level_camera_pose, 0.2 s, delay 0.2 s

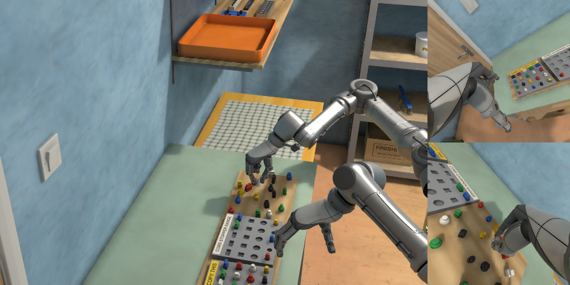R 159 1094 1623, 0 100 -1, -99 0 -17, 2, tips 16 35 134, 18 61 135, 7 47 76, -11 44 68. L 224 885 1035, 0 100 0, 100 0 -2, 104, tips 9 10 133, 25 -112 135, 6 -113 135, -11 -113 131. Base. Camera 1164, 0 50 86, 100 -1 0
R540773656500600499401500483002t500500500i500500500m500500500r500500500 L556721509500600500600500498104t500500500i500500500m500500500r500500500 B500500500

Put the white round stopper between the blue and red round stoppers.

R541770635501600499402500482000t501510497i501490496m500500496r500501495
